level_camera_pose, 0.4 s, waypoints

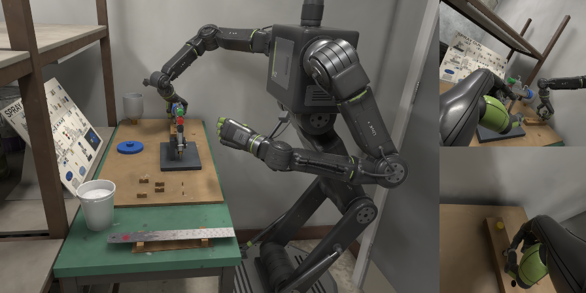R -180 481 1392, 0 100 0, 57 0 82, 0, tips 17 36 106, 19 54 108, 7 44 68, -10 40 60, -21 40 54. L 39 336 957, -23 16 96, 91 39 15, 14, tips 16 -26 124, 15 -67 125, 7 -44 73, -10 -40 66, -22 -39 60. Base. Camera 534, 2 40 92, 100 -4 0
R455620598500600500557500582000t500500500i500500500m500500500r500500500l500500500 L510584489477516596591539515014t500500500i500500500m500500500r500500500l500500500 B500500500

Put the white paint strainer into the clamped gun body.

R454604590494600493536509593000t501504498i501495498m500500496r500501497l500501498
